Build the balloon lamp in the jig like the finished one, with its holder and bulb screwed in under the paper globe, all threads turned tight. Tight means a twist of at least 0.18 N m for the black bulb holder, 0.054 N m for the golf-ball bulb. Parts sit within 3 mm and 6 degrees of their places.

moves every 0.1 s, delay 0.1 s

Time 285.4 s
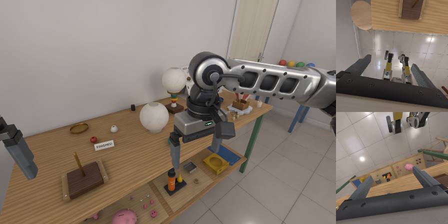C528 R520568316500600501410500456110e592525314 L431551283500600500590500545110e387507227

hold
R500500500500512500500 L496497490
R500500500499530500500 L489492475
R500500499499542500500 L484488465
R500500499500546500500 L483488462
R500500500500547499500e501494499 L484488463
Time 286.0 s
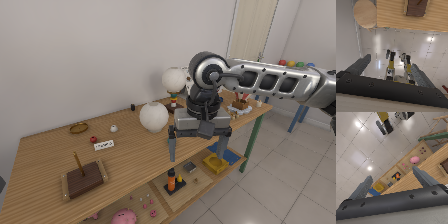C528 R520568316500600500400500509110e592525314 L426547270500600500590500544110e383509215

R500500501500546499500 L484488463
R499499500500546500500 L484488463
R500500500500546500500 L484489463
R501500500500546500500 L488492473
R500500500500546500460 L494496488
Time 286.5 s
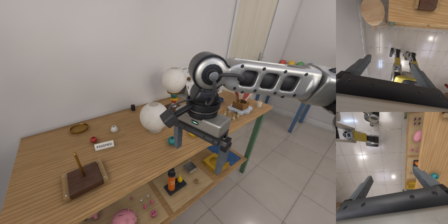C528 R520568316500600500441500581110e592523313 L418541251500600501590499545110e380515197

R494503507500537501460 L499499498
R484506517499523502470e490496506
R478509525499515504500e487499508
R475510530499512506500e485503509 Le501497498
R476511533499512506500
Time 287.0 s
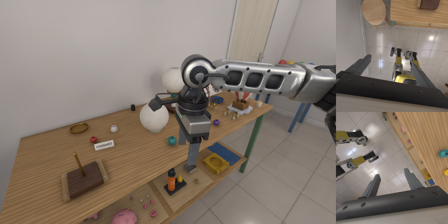C528 R512571326494600499483500599065e587523316 L417541251500600500590500544110e380514196

R478511534500512506500
R481511530500511506500
R485509525500509505500
R491506516500506503500
R496502507
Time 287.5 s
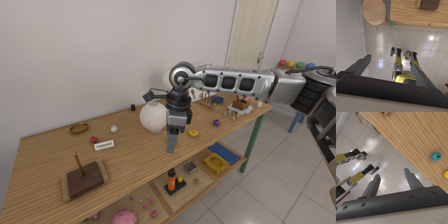C528 R503576340485599499501501600065e580526320 L417541251500600500590500545110e380514196

hold
hold
R500500500
B498500495
B491500483
B483500467
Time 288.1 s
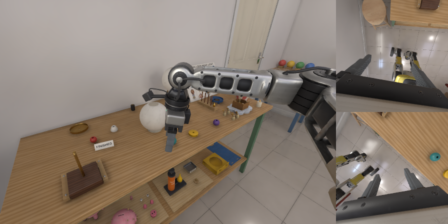C528 R503576340485599500502500600065e582526318 L417541251500600500590500544110e381514196

R502499499 L502499499 B475501452
R502499499 B469502440
B466502433
R501500499 L500500500 B465502430
R501500500500501500500 B466502432
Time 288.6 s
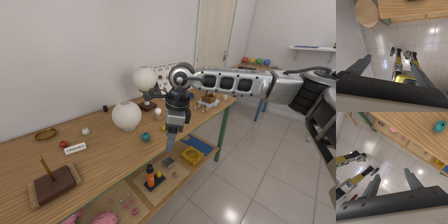C528 R503576340485599500502500600065e584526316 L417541251500600500590500545110e381514198

B469502439
B474502450
R498500500 L499500500 B482501464
L499500500 B491500481
R498501501500499500500 B500500493
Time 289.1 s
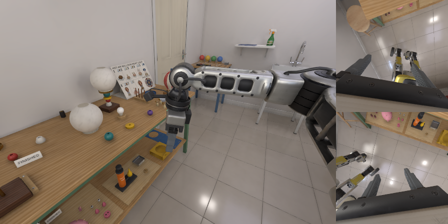C528 R503576340485599500502500600065e581526320 L417541251500600500590500545110e380514196

R498501501 L499501500 B509500496
B519500491
B530499484
B539499478
B547499474
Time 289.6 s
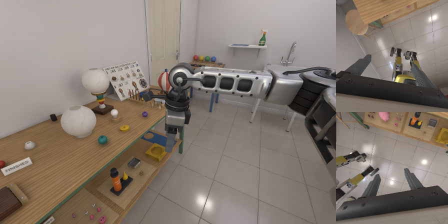C528 R503576340484599500501500600065e580526322 L417541251500600500590500545110e379514199

B553499470
B559498467
R501501501 L500500502 B564498465
B567498463
B568498462
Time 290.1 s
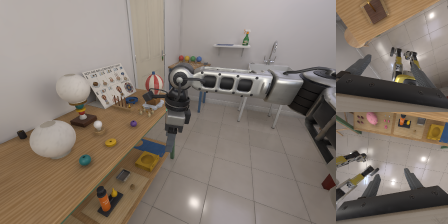C528 R503576340484599500502500600065e580526322 L417541251500600500590500545110e378514201

B569497462
B568497463
B565498464
B560498466
B554498469
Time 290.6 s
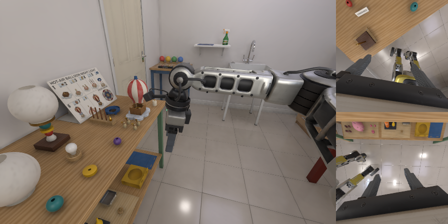C528 R503576340485599500502500600065e581526321 L417541251500600500590500545110e379514200

B547499474
B539499478
B531500483
R500499499 L500499498 B521500488
B511500494
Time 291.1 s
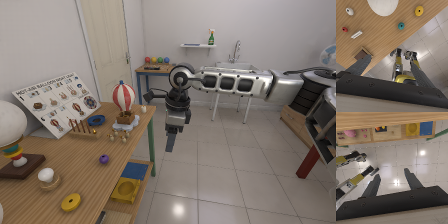C528 R503576340484599500502500600065e581526320 L417541251500600500590500544110e380514197

B503500500
B500500508
B499500516
L500501500 B500500524
R499500500 B500500532
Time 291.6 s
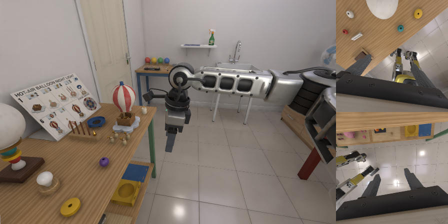C528 R503576340484599500502500600065e579526320 L417540251500600500590500545110e380514194

B500500541
R499500500 B500500548
L499500499 B500500554
B500500560
B500500566
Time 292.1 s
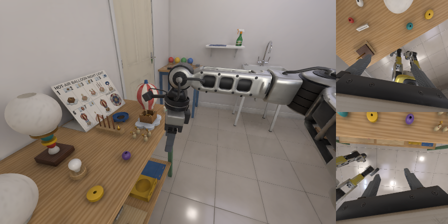C528 R502576340485599500502500600065e578526322 L417541250500600500590500545110e381514192

B500500571
R499500500 B499500575
B499500579
B499500581
B500500582
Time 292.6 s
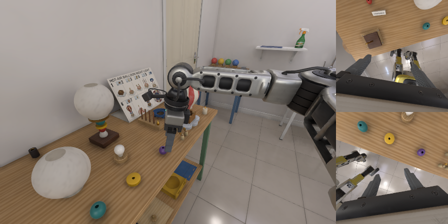C528 R502576340485599500502500600065e577526322 L417541250500600500590500545110e381514191

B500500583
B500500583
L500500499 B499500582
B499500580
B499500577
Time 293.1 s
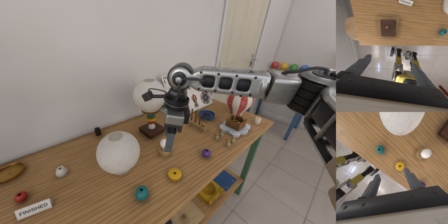C528 R502576340485599500502500600065e577526322 L417541250500600500590500545110e381514191

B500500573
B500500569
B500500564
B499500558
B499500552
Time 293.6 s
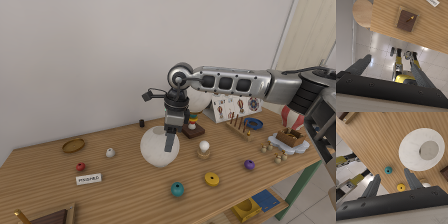C528 R502576340485599500502500600065e578526321 L417541250500600500590500545110e381514193

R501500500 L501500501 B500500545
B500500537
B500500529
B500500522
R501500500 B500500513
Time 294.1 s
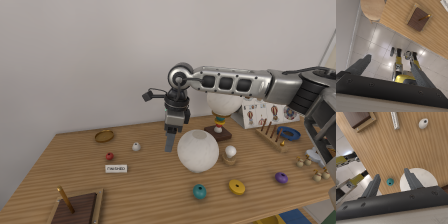C528 R502576340485599500502500600065e579526321 L417541250500600500590500544110e380514195

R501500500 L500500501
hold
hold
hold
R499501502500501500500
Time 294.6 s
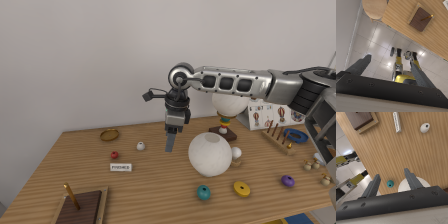C528 R503576340485599500502500600065e580526320 L417541251500600500590500545110e380514196

R492508510500504502500
R484515519501509504500
R478522528501513506500
R474525535501515508500
R473527538502515508500
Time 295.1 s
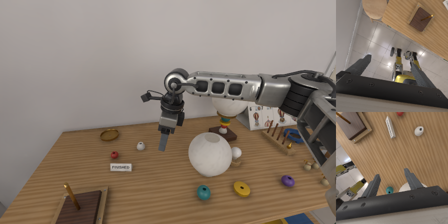C528 R495583350478598503516500599065e574530323 L417541251500600500590500545110e380514196

R473527539503516508500
R474527539503516508500
R475527540503516508500
R475527540504517507500
R476527540505517507500
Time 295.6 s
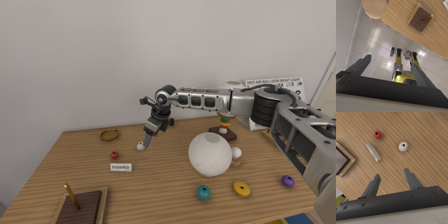C528 R481598371467593515544501590065e559539326 L417541251500600500590500545110e380514196

R477529539505516507500
R478530537505516507500
R483527529505514505500
R488522520504510504500
R494512510503505502500
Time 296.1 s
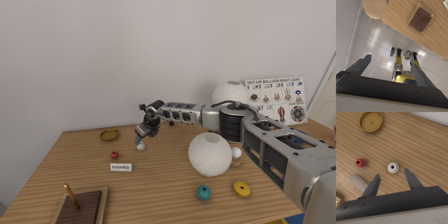C528 R471613388464588532567500574065e542549324 L417541251500600500590500545110e380514196

R498504503
hold
hold
hold
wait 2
R496511502
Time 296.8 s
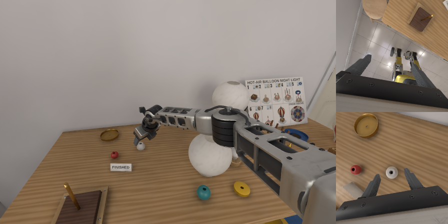C528 R469615390464587534569500573065e541550324 L417541251500600500590500545110e380514196

R493522504
R492525503
R495519503
R497512502
R498507501
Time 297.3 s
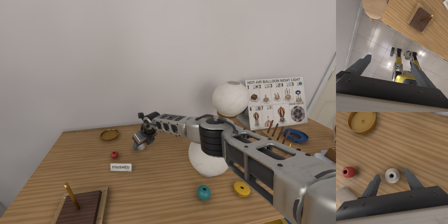C528 R467624392464587534569500573065e531556320 L417541251500600500590500545110e380514196

hold
hold
R500500500500501500460
R501500501500501500460
R500500500500500500460
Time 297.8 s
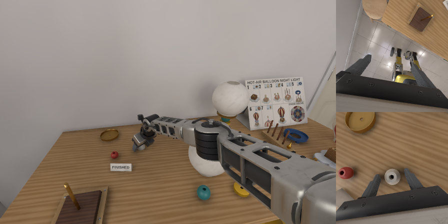C528 R466625392464587535569500572043e530557320 L417541251500600500590500545110e380514196

R500500500500500500490
R500500500500500500490
R500500500500500500490
hold
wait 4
R500493500
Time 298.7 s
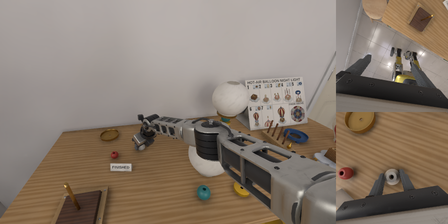C528 R466625392464587535569500572041e530557320 L417541251500600500590500545110e380514196

R499486498500499500500
R496478487500497500500
R491475473500496500500
R488475462500495500500e527477510
R486477455499494500500
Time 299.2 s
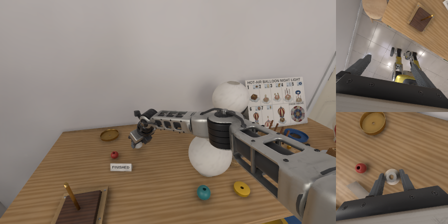C528 R463615382462586533565499576041e541548324 L417541251500600500590500545110e380514196

R484478453499493500500
R484478453499493500500
R484479453500493500500
R483479452500493500500
R483479453499494500500
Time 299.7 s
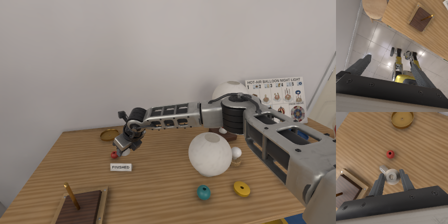C528 R455603356458586528555499583041e547540326 L417540251500600500590500545110e380514196

R483479453499494500500
R484479453500494500500
R484479453500494500500
R484479453500494500500e484485498
R483479454500494500500
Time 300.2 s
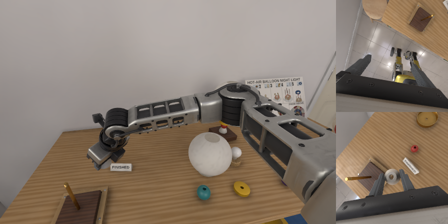C528 R446591331455586524546500589041e542533326 L417540251500600500590500545110e380514196

R483480453499494500500
R484482454499494500500
R487488462500495500500
R490494472500496500500
R494498485
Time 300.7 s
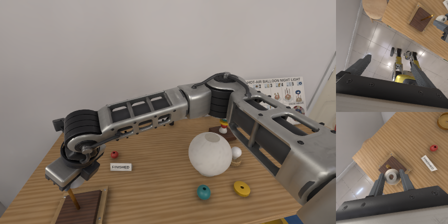C528 R439584310454587519537500593041e532528323 L417540251500600500590500545110e380514196

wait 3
R500500500
hold
hold
R490500506
R481500512
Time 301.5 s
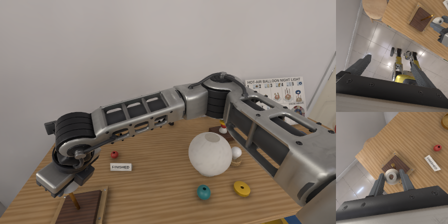C528 R438583308453587518537500593041e530529323 L417540251500600500590500545110e380514196

R481502512
R488503508
R495504504
R498505502
R499507501
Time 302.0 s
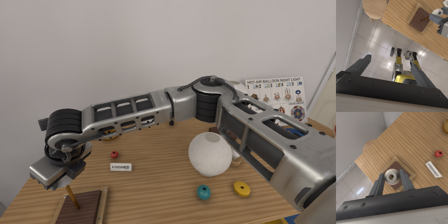C528 R431585313453587518537500593041e526530322 L417540251500600500590500545110e380514196

R499509500
R500513500
R500518500
R501527500
R500534500
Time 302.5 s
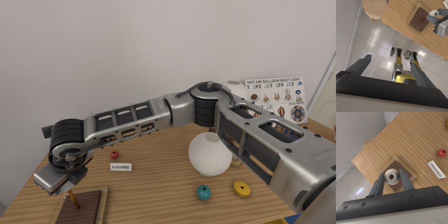C528 R430592313453587518537500593041e525535322 L417540251500600500590500545110e380514196

R500537500e497516498
R500537500
R500537500
R501536500
R500525500
